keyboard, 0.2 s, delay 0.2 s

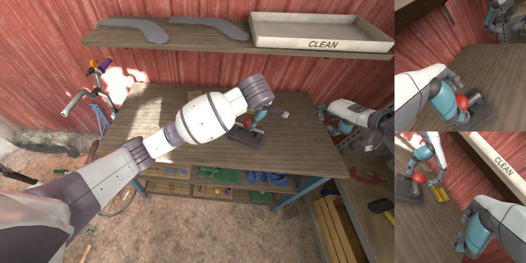R 497 481 412, 16 93 32, -35 -25 90, 9, tips 24 37 133, 26 79 136, 8 54 92. L 251 524 464, 0 100 1, -54 1 -84, 64, tips 22 -16 153, 33 -100 155, 9 -100 155. Base. Camera 1439, 0 79 61, 100 0 0

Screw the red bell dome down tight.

L> f4 q1 x7 thumb 0 -6 0 index 0 5 0 middle 0 5 0
